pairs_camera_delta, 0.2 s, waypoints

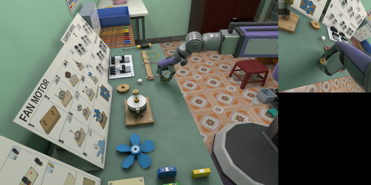R 133 -73 854, 7 76 65, -91 -22 35, 17, tips 15 30 122, 24 63 123, 7 62 122, -8 28 68, -16 30 59. Base. Camera 538, -7 -76 -65

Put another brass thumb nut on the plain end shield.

position x=-6 y=-29 z=-29 rotation rx=+0.0 ry=-0.6 rz=-0.5 grip=-15 thumb thumb_x=+2 thumb_y=+16 thumb_z=-6 index index_x=-1 index_y=-9 index_z=-2 middle middle_x=+0 middle_y=-7 middle_z=-3 ring ring_x=+0 ring_y=+0 ring_z=-3 little little_x=+0 little_y=+1 little_z=+0
